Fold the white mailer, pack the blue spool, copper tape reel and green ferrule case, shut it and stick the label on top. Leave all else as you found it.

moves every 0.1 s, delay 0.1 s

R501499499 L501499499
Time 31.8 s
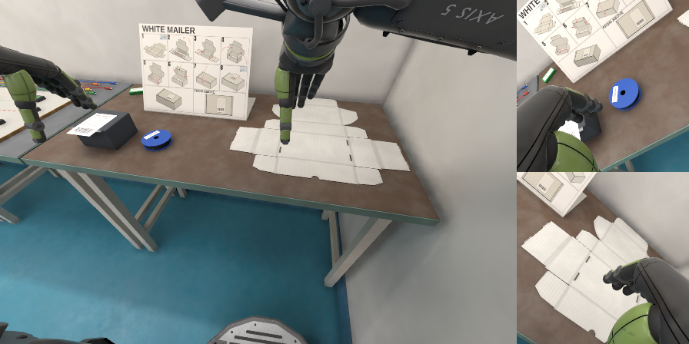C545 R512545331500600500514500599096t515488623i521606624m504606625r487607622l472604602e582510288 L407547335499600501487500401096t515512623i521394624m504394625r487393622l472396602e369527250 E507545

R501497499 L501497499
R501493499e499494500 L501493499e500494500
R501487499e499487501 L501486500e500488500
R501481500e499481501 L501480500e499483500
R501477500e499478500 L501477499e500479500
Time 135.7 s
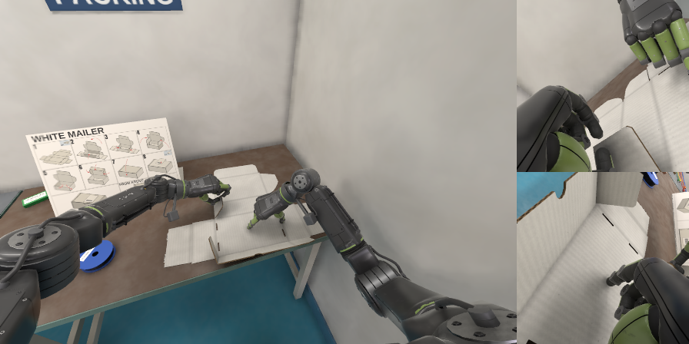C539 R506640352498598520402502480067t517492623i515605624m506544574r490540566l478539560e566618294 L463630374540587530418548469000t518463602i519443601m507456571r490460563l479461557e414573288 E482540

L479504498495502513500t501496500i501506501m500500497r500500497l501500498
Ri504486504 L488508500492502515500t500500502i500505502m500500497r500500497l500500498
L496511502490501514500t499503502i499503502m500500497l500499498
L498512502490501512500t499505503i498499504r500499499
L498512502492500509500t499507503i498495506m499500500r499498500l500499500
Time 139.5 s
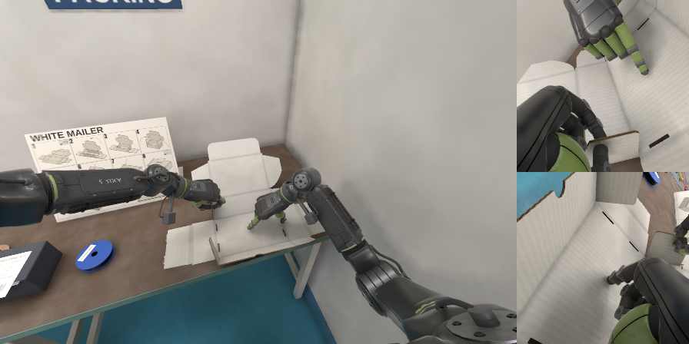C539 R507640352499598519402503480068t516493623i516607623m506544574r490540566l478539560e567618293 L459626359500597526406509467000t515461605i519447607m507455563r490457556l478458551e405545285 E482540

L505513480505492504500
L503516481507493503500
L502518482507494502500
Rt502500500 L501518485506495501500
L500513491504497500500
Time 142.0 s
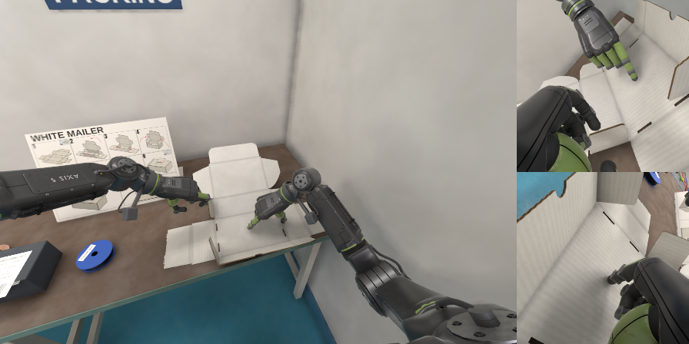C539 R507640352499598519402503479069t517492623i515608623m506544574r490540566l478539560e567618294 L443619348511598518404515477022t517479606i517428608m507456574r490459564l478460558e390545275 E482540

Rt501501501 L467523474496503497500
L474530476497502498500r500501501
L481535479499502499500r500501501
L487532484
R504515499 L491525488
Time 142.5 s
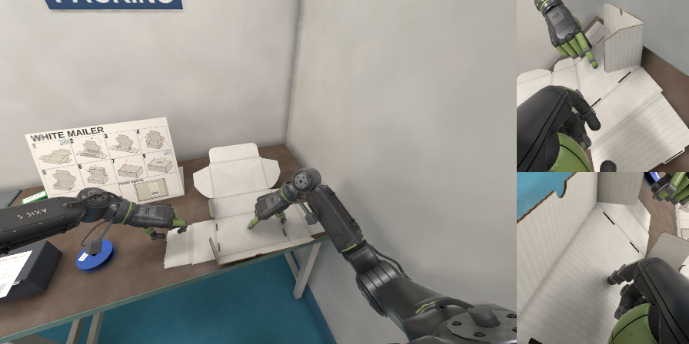C539 R507640352499598519402503479068t517492623i515607623m506544574r490540566l478539560e567618294 L431633337515598514404518480022t517479606i517428608m507456574r490460566l479460559e383553267 E482540

Rt500501500 L496514494
L499505498
hold
hold
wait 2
L502499500
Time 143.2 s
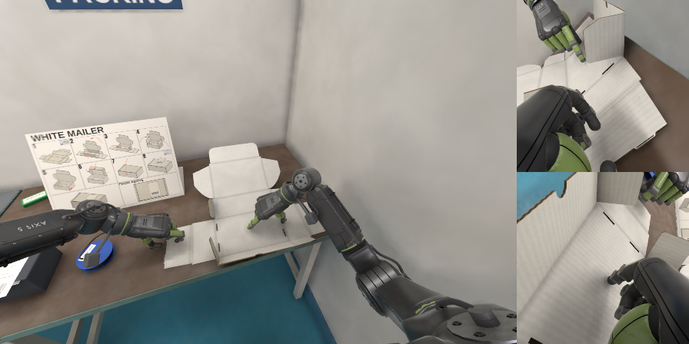C539 R507640352499598519402503479068t517492623i515607623m506544574r490540566l478539560e567618294 L429638334515598514404517480022t517479606i517428608m507456574r490460566l479460559e381557266 E482540

L502499499
hold
hold
Ri505484505 L501499501
hold
hold
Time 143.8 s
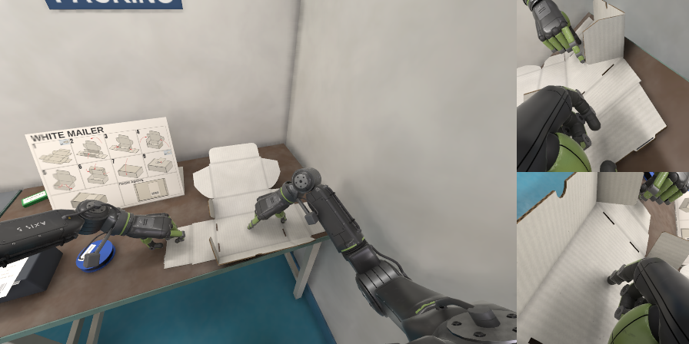C539 R507640352499598519402503479068t517492623i515607623m506544574r490540566l478539560e567618294 L429638334515598514404517480022t517479606i517428608m507456574r490460566l479460559e381557265 E482540

Ri504484504
hold
Rt499501500
hold
hold
hold
hold
hold
hold
hold
hold
hold
hold
hold
Rt499501500
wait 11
Rt499501500
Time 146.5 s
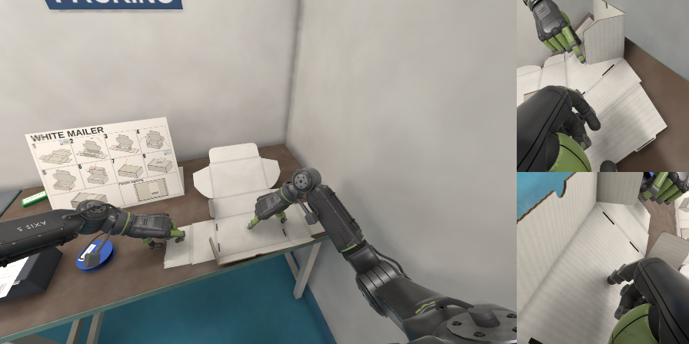C539 R507640352499598519402503479068t516492623i515607623m506544574r490540566l478539560e567618294 L429638334515598514404517480022t517479606i517428608m507456574r490460566l479460559e381557265 E482540

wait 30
Ri503484505
hold
hold
hold
Ri504484504
hold
hold
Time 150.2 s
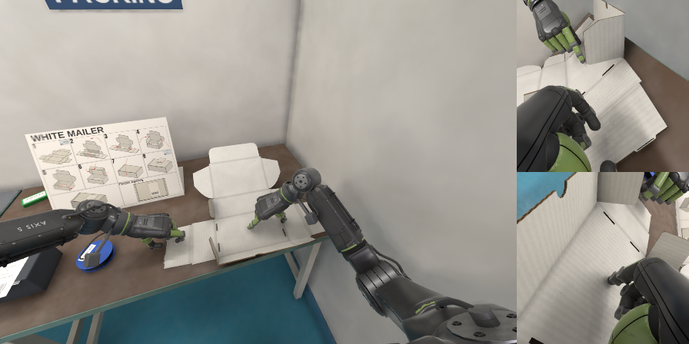C539 R507640352499598519402504479068t516492623i515607623m506544574r490540566l478539560e567618294 L429638334515598514404517480022t517479606i517428608m507456574r490460566l479460559e381557265 E482540

Rt500498501
hold
hold
Rt500499499
hold
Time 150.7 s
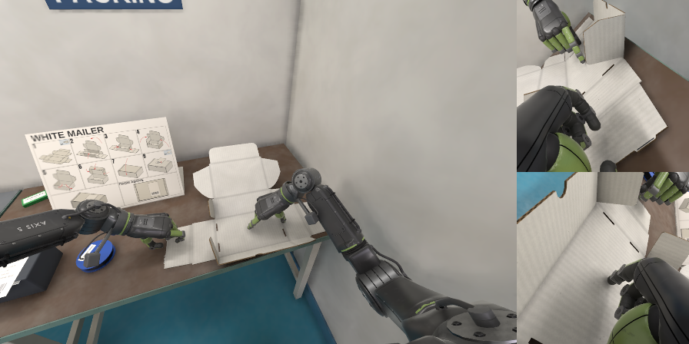C539 R507640352499598519402503479070t515491624i515607623m506544574r490540566l478539560e567618294 L429638334515598514404517480022t517479606i517428608m507456574r490460566l479460559e381557265 E482540

hold
Rt500499500
Rt500498501
hold
Rt500499500
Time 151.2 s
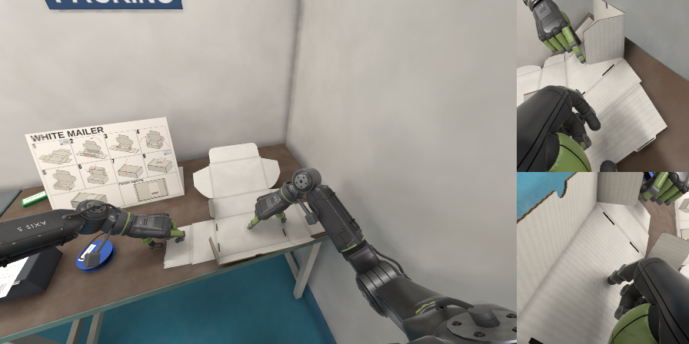C539 R507640352499598519402503479072t515488623i515607623m506544574r490540566l478539560e567618294 L429638334515598514404517480022t517479606i517428608m507456574r490460566l479460559e381557265 E482540

hold
Ri505484505
Rt500499500
hold
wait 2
R503516498
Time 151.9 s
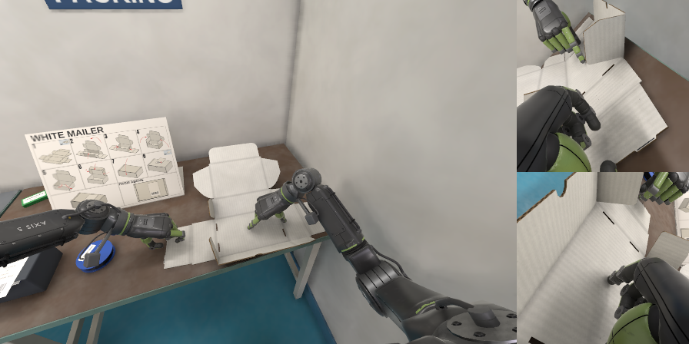C539 R507640352499598519402503479073t515487623i515608623m506544574r490540566l478539560e567618294 L429638334515598514404517480022t517479606i517428608m507456574r490460566l479460559e381557265 E482540

R503518498
Rt500501500
R503519498
R503519498
hold
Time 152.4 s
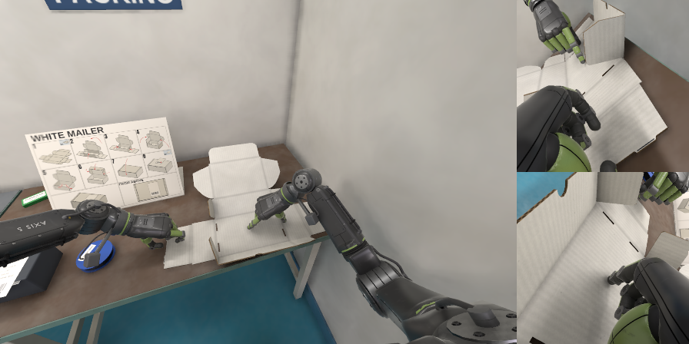C539 R507640352498598519402502479074t514487622i515608623m506544574r490540566l478539560e567618293 L429638334514598514404517480022t517479606i517428608m507456574r490460566l479460559e381557266 E482540

R503519498t501501501
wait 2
Rt502502500 L500504500500499500500
R503520499 L501509499
L501511498
L501510499499499499500
